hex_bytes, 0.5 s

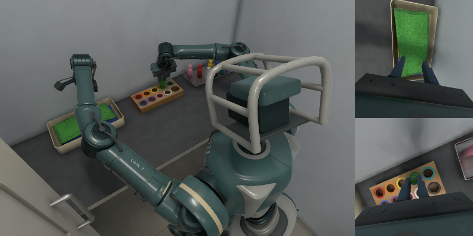R -87 691 882, -15 93 34, 92 1 39, 18. L -382 627 643, -27 96 6, -39 -16 91, 44. Base. Camera 781, -1 75 67, 100 2 0

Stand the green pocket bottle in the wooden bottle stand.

803800802800817800B39800800800800800800993800800800
